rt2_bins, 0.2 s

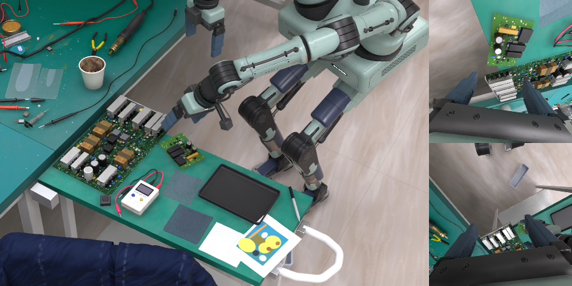R 427 -49 223, 0 0 -100, 0 100 0, 94. L 560 34 74, 24 -43 -87, 96 -1 27, 89. Camera 1402 1055 1402, -47 -50 -73, -77 64 6

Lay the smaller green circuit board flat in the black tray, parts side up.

0 128 128 128 128 128 128 0 128 128 126 127 127 125 14
